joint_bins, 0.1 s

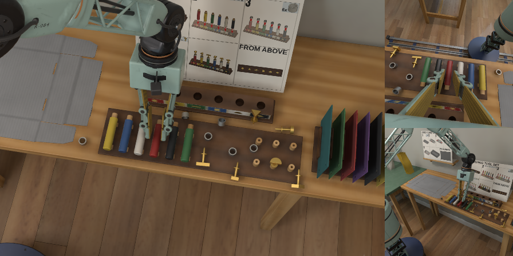R joints 29 48 95 -18 58 -26, 615 -428 55, -42 -7 -91, -16 99 0, 29. Torso joints 148. Base. Camera 216 -661 1278, 33 11 -94, 31 -95 0

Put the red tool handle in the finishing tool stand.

128 129 129 128 126 128 42 128 128 128 128
